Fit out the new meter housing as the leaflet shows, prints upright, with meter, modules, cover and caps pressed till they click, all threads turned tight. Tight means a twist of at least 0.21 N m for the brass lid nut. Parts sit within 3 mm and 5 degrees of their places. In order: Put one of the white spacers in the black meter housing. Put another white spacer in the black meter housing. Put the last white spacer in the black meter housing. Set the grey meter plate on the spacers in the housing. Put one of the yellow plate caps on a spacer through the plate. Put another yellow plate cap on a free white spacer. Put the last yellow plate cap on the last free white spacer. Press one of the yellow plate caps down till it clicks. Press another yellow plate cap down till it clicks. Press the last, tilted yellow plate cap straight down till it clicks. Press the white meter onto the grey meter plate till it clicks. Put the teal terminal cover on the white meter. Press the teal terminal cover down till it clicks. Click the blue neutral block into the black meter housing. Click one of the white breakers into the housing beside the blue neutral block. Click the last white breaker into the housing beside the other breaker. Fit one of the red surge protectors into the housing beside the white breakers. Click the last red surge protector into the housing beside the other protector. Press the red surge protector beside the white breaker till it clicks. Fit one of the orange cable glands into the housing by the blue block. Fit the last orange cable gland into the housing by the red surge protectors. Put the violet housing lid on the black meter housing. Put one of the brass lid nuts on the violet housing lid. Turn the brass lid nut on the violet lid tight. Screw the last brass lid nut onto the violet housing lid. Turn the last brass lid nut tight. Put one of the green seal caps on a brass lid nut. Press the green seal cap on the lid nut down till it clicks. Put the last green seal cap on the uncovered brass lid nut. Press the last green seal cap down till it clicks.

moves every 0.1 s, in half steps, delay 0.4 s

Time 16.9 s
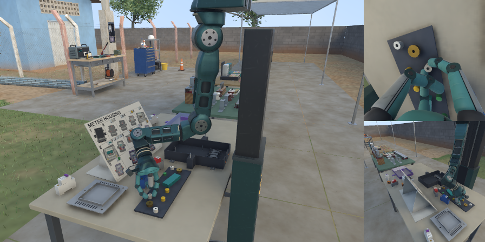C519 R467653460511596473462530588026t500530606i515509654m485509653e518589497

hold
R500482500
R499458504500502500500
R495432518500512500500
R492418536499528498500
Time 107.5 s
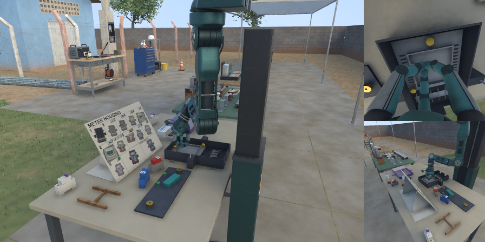C519 R503644554503599512590492543000t500496652i506503651m494503651e524589489

R522506477493514496500t500523483i473484475m527485476
R511508488495508497500t500517488i480488483m520488484
R505508496t500511492i487493490m513493490
Rt500504497i496497497m504497497
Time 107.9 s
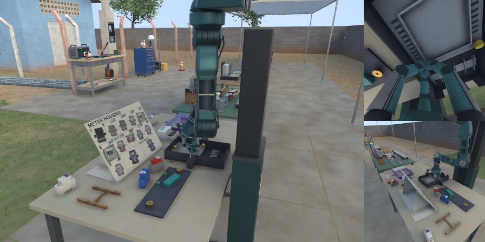C519 R515645541510599499598490518000t500495652i506503651m494503651e522587479

R500502500500498500500t500501498i500500499m500500499
R500502500t500501499
hold
hold
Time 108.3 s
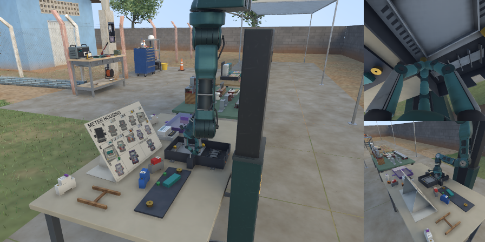C519 R517646539511599496598489515000t500494651i507504651m493504651e521587478

Rt500499501i502501502m498501502
R499498498
R499496498i501501501m499501501
R499496498t500501500i498499500m502499500
Ri497498500m503498500
R500504500t500502500i497498500
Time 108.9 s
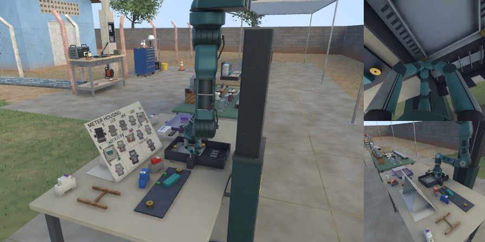C519 R517646539511599496598490516004t500492652i510506653m490506653e521587478

R500510500t500499499i500500499m500500499
R500512500t500506496i491495494m509495494
R502512499t500508495i490494493m510494493
R502516499t500506498i492496496m507496496
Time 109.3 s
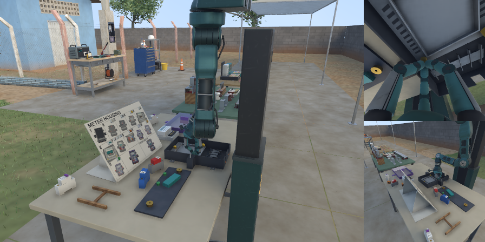C519 R517646539511599496598490516002t500492653i508505653m492505653e521587478

R502520499
R504524499
R504528499
R501500502500500500500
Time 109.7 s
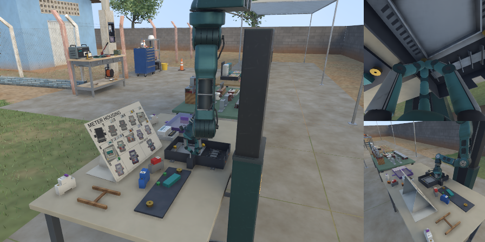C519 R517647539511599496598490516000t500493651i508504652m493504651e521587478

hold
Rt500506498i492496497m507496497
Rt500507497i491495495m509495496
Rt500508497i490494495m510494495
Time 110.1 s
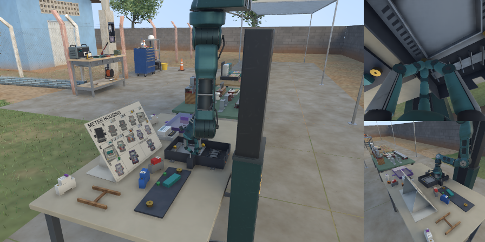C519 R516647539510599497598490516000t500493652i507504652m493504652e521587478

Rt500509496i489494493m511494494
R501502502t500509495i488493493m512493493
R505492509500508500500t500510495i487493492m513493492
R508482521501520502500t500511494i486492491m514492491
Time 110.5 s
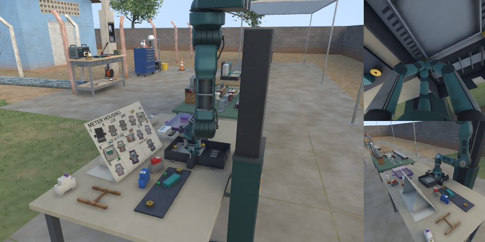C519 R516647539510599497598490516000t500493652i507504652m493504652e521587478

R517484543501538504500t500512493i485491490m515492490
R527494563503554503500t500513493i484491489m516491489
R533498576506568505500i483490489
R535500582506576505500t500514492i482490488m517490488
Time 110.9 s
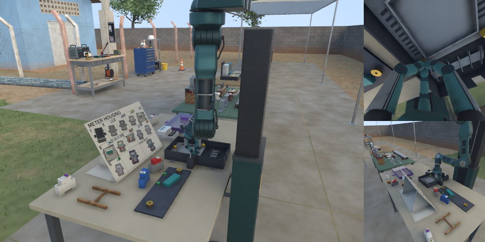C519 R517645541509599496599491509000t500494652i507504652m494504652e521587479

R535500583507576504500t500515491i481489487m518489487
R534500580507572504500t500516491i481489486m519489486
R528500565507560502500t500510495i487493492m513493492
R519502544506542500500t500503499i496498498m504498498
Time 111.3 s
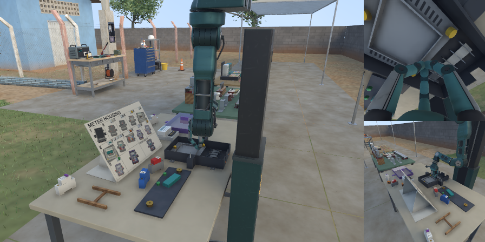C519 R523644557504600495592495461000t500494652i506504652m494504652e521589489

R509506524504522499500t500502498i497498498m503498498
R503510510502510499500i497498498m503498498
R501508502t500503498
hold
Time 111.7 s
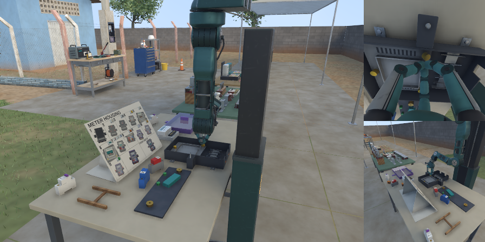C519 R529645571500600499566499425000t500493653i507504653m494504652e522589495

hold
R500502500
hold
hold
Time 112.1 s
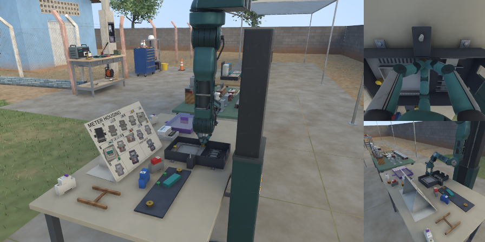C519 R530646572500600499563500422000t500492652i507504653m493504652e522589496

hold
R500502500
R500508500
R500510500
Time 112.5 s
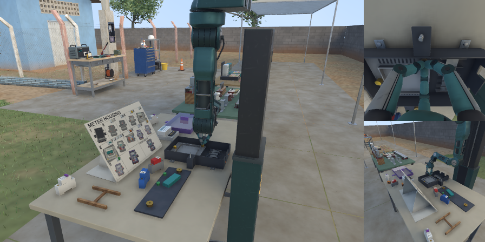C519 R530646572500600500563500422000t500492652i507504653m493504652e522589495

R499514498
R499518498
R500522500
R500526500
R500530500
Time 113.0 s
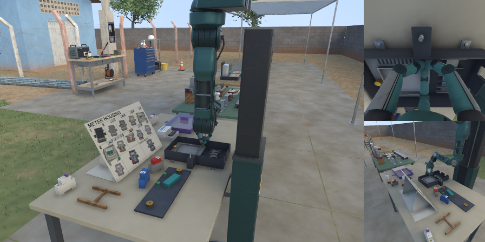C519 R530647572500600500563500422000t500492652i507504652m493504652e522589496

R499502504500500500500t500506497i493496496m506496497
R501502502m507496498
Ri492496496m507496497
hold
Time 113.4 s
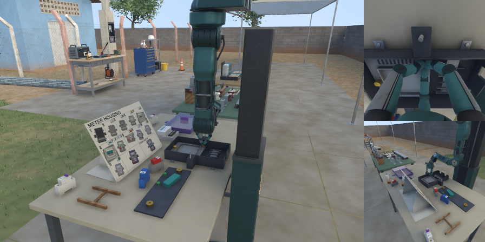C519 R530647572500600501563501422000t500493652i507504652m493504651e522589496

Rt500507497i492495496m508495496
Rm507496497
R500502500t500506497i493496496
R499492498498500499500t500504499i495497498m504498499
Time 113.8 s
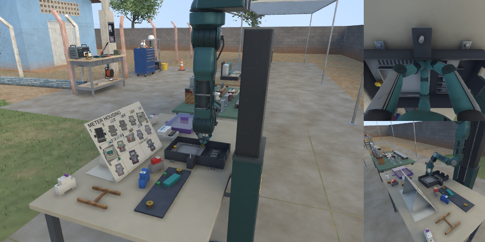C519 R530647573500600500563500422000t500493652i507504652m493504651e522589495

R499478498i496498498
R500466500t500504498m504498498
R500462500
R500472500i495497497
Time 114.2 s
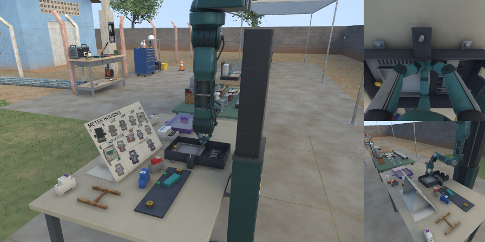C519 R530647573500600500563500422000t500493652i507504652m493504652e522589495

hold
Rt500504498
hold
hold
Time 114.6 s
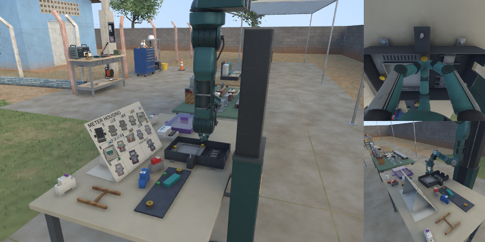C519 R530640572500600500563500422000t500493653i507504653m493504653e522589496

R497486503502498501500t500496500i502501500m497501500
R490470507502496501500t500476502i519511502m480512502
R469468528502492499500t500464501i535520501m464521501
R441480555502484499500t500462500i536521500m464521500
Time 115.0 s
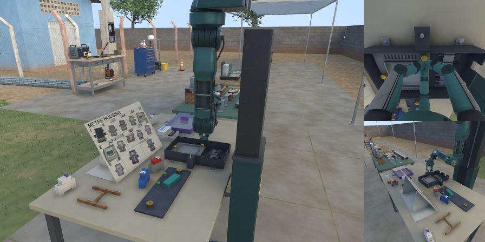C519 R530639573500600500563499422000t500493653i507504653m493504653e523589496

R420492576501476498500t500474498
R407498586501474498500i512507498
R401500588504472499500m497502499
R399500588504472499500
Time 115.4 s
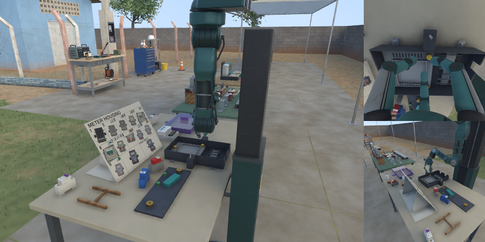C519 R523634579500600502568501427064t500460654i534520654m465520654e524589501

R401498588504472499500
R403498589504472499500
R405500588506472498500
R407502586506474500500
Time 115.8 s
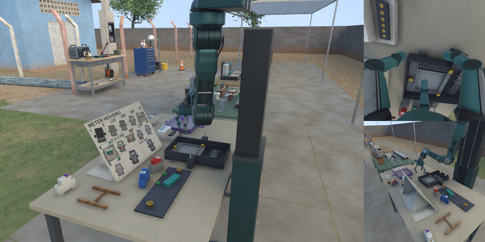C519 R502634597502600503582500442090t500447653i546527653m454526653e521586520

R428512565504480501500
R457524540502488501500
R482526518502494501500
R495520506
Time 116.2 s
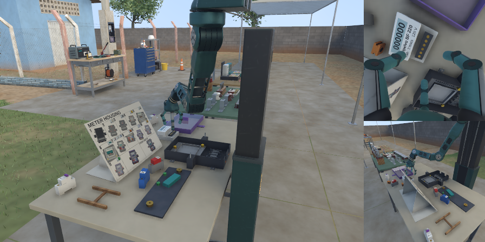C519 R480634616503600506592500460090t500447653i546527653m455526653e512577541

R500512500
R502506499
hold
R500502500
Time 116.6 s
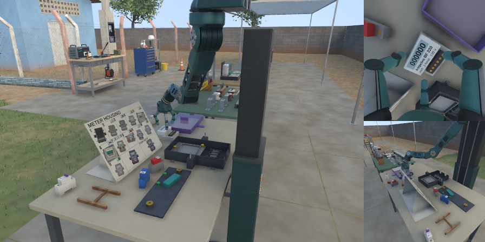C519 R474638622503600507594500466090t500447653i546527653m455526653e508571549

hold
hold
R504504501
R507510502
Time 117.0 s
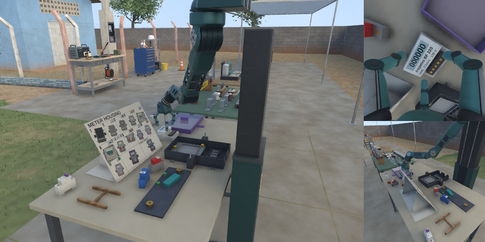C519 R474639622503600508594500466090t500447653i546527653m455526653e508571549

R505518503
R502526501
R500528500
R500528500500502500500
R500518500
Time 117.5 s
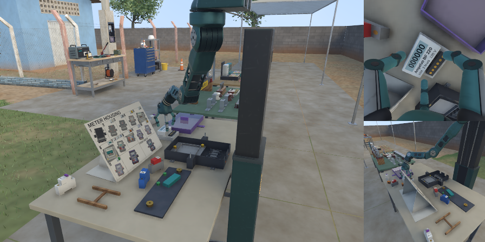C519 R475641622502600508594500466090t500447653i546527653m455526653e508571549

R499508498
hold
hold
hold
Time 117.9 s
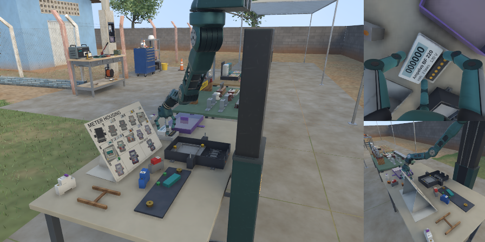C519 R475647622503600507594500465090t500447653i546527653m455526653e508569551

Rt500506500i495497500m505497500
Rt500511500i490494500m510494500
Rt500512500i490494500m510494500
Rt500499500i490494500m500500499
Rt500506499i493496499m507496499
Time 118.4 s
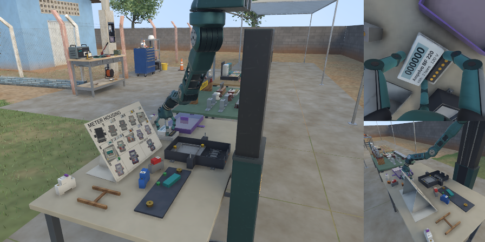C519 R475647622503600508594500465088t500448653i546526653m455526653e508569551

Rt500520495i478488493m524486493
Rt500534489i467481484m537478484
R498500501t500537487i464479482m537479482
Rt500538487i468481484m531482485
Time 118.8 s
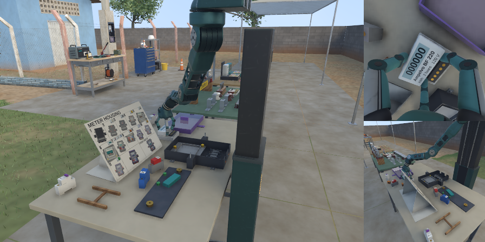C519 R475647622503600508594500465075t500452653i537521653m460523652e508569551

Rt500538488i475484488m527483487
R500492500i476484488m524484488
R500478500i477483488m524483488
R501456498i477482488m523482488
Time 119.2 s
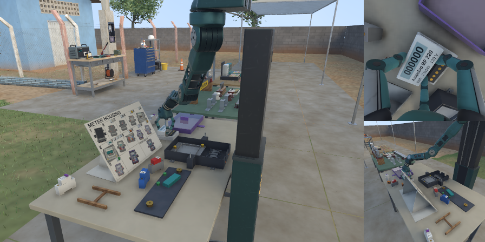C519 R475648622502600508594500465060t500450652i528516650m472516650e508569551

R505434490i478481488m523481488
R515424473i478481488m522481488
R527426450i479480488m522480488
R538442424i479479488m522479488
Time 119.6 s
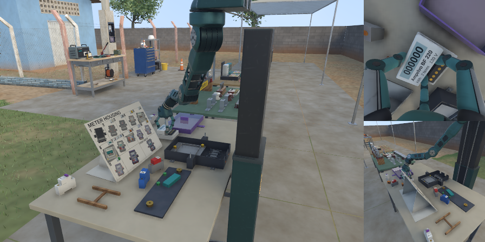C519 R475643622503600507594500465060t500450652i528516650m472516650e508571549

R549462404i480479488m521479488
R555478390i480478488m521479488
R559490382498500499500i481478489m520478488
R560496380i481478489m520478488
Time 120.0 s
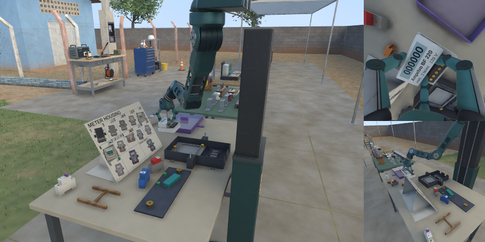C519 R481629612502600508594500465060t500450652i528516650m472516650e513579537

R560498380i482478488m519478488
R560506384i482477489m518478489
R558516387i483477489m518478489
R545528412i483477489m517477489
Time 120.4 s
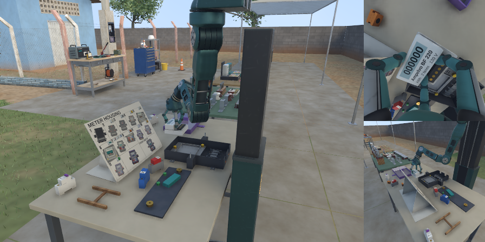C519 R493626587503600507594500465060t500450652i528516650m472516650e520588514

R525540451i484477489m517477489
R508538483500502500500i484476489m516477489
R501526498t500538487i485476489m516477489
R500514500i485476489m515476489
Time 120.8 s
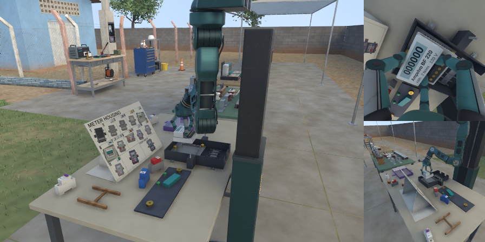C519 R505629564503600507594500465060t500450652i528516650m472516650e524589490

Ri486476490m515476490
R499500498i486475490m514476490
Ri487475490m514476490
R500498500i487475490m513476490
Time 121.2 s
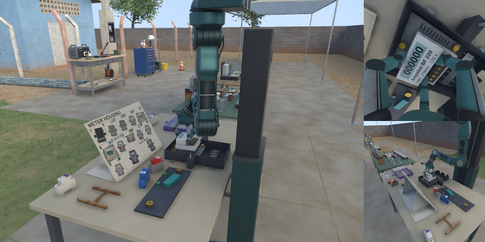C519 R506636562503600507593500464060t500450652i528516650m472516650e524588486

Ri488475491m513475490
Ri488475491m512475490
Ri488475491m512475490
Ri488475491m512475490
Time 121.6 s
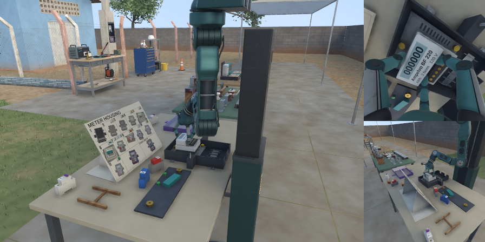C519 R506636562503600507593500464060t500450652i528516650m471516650e524588486

R501498498i488475490m512475490
R501502496501500502500i488475491m512475491
R498508494501500504500i488475491m512475491
R499514496i488475491m512475491
R499516498i488475491m512475491
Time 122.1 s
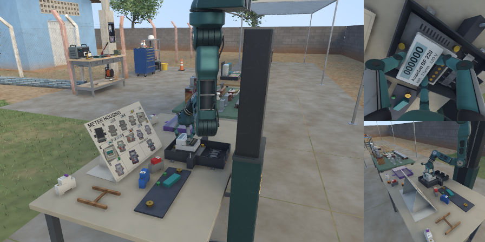C519 R506636562503600507593500464060t500451652i528516650m471517650e524588486

R500512500i488475491m512475491
R500510500i488475491m512475491
R500510500i488475491m512475491
R499510498i488475491m512475491
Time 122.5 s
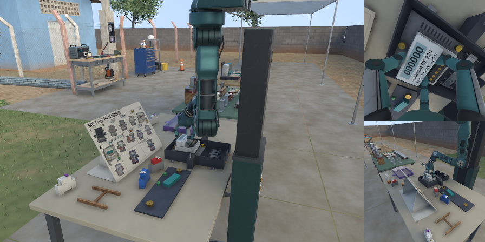C519 R506639561501600508593502464060t500451652i528516650m471517650e523588485

Ri488475491m512475491
Ri488475491m512475491
R502500499i488475491m512475491
Ri488475491m512475491
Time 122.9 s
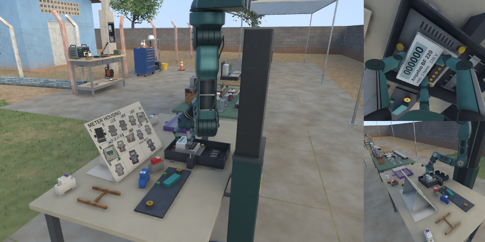C519 R506642561501600508593502464060t500451652i528516650m471517650e523588485

Ri488475491m512475491
R500502500t500555473i475470482m524469482
R500508500t500556471i473469479m527468479
R502512499t500550478i472469479m528468479
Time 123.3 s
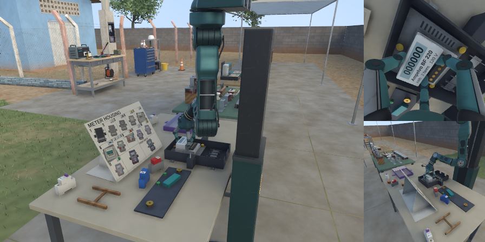C519 R506642561501600508593502464060t500451652i528516650m471517650e523588484

R500516500i472469479m527468479
R500520500i473469479m526469479
R500524500t500551479i460477471m540477471
R500528500
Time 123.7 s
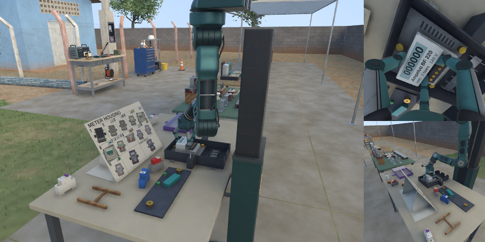C519 R506642561501600509593502464059t500450652i528516650m472516650e523588484

R498530499
R497498503500500500500i467481475m533481475
R496496501497500497500t500556481i469482477m531482478
R495502504
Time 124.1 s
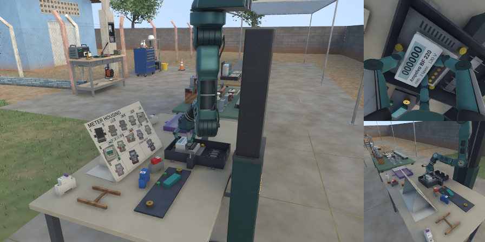C519 R507643562500600509593503464053t500446651i521512647m479512647e523588484

hold
hold
hold
hold
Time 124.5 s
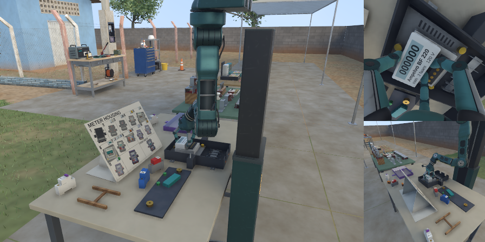C519 R507643561501600508593502464048t500444650i517510647m482510646e523588484

R494506502
R496510499
R496514499
R494518500
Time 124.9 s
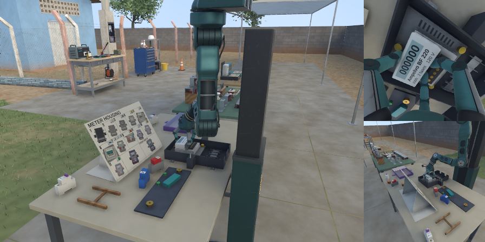C519 R507643561501600508593502464048t500444650i517510647m482510647e523588484

R494522500498500499500
R494526500
R494530500
R492534500
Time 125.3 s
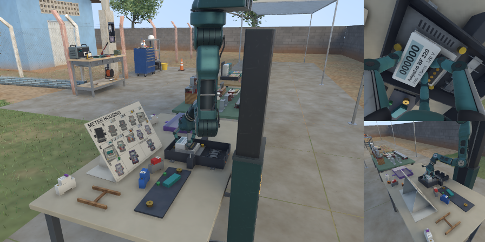C519 R507643561500600509593503464048t500444650i517510647m482510647e523588484

R492538500
R489540499t500559481i475485481m525485481
R487542500
R492502507499500498500i479488485m521488485
